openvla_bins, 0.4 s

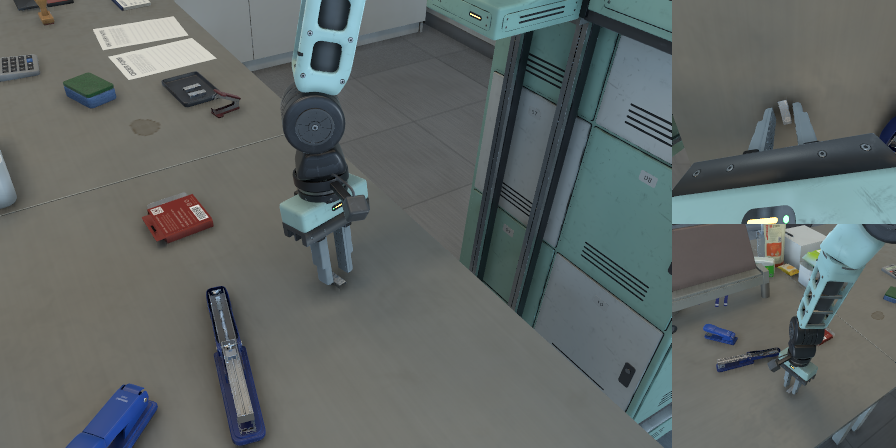R -1 60 846, 12 85 52, -73 43 -53, 26. Camera 599, 0 -78 -62

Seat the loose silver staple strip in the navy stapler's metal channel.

127 131 131 128 128 128 48
